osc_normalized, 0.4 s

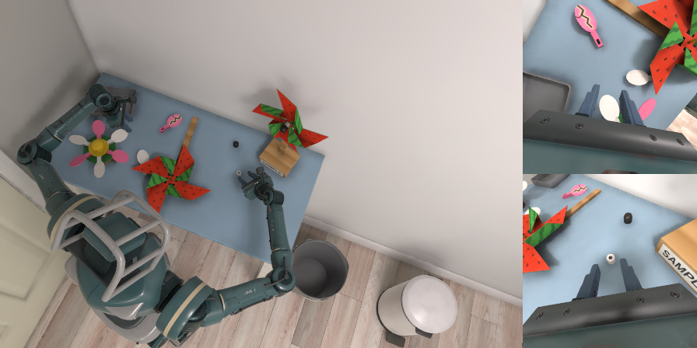R 581 -44 55, 24 75 -62, 95 -30 1, 37. L 450 432 130, 17 -22 -96, -79 -61 0, 37. Base. Camera 15 -376 1612, 36 17 -92, 59 -80 8

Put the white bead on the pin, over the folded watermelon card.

[0.023, 0.066, -0.057, 0.000, 0.000, 0.000, 0.34, 0.000, 0.000, 0.000, 0.000, 0.000, 0.000, 0.33, 0.000, 0.000, 0.000]
